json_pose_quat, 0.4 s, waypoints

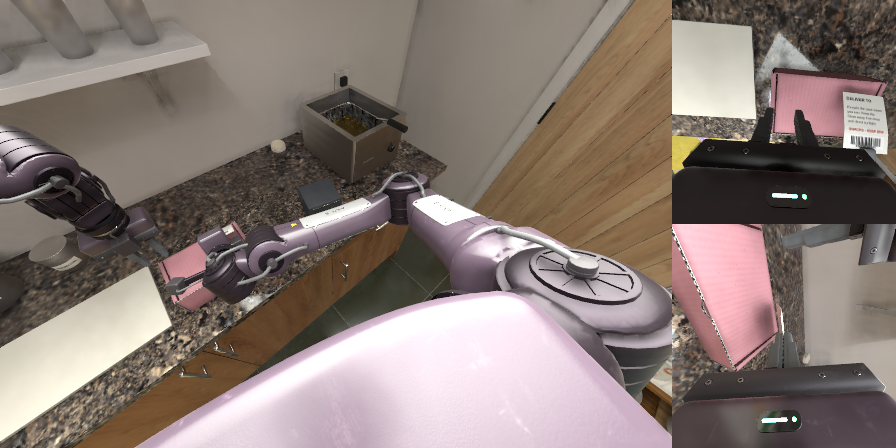R 510 92 163, 85 16 -50, 49 9 86, 0. L 533 236 161, 0 0 -100, 22 -97 0, 30. Base. Camera 122 -31 630, 52 -27 -81, -45 -89 0
{"right": {"position": [0.510, 0.092, 0.163], "rotation": [0.319, 0.556, 0.665, 0.383], "gripper": 0.000}, "left": {"position": [0.533, 0.236, 0.161], "rotation": [0.002, 0.994, 0.112, 0.000], "gripper": 0.030}, "base": [0.000, 0.000, 0.000]}

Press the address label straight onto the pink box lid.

{"right": {"position": [0.504, 0.148, 0.160], "rotation": [0.311, 0.541, 0.678, 0.388]}}
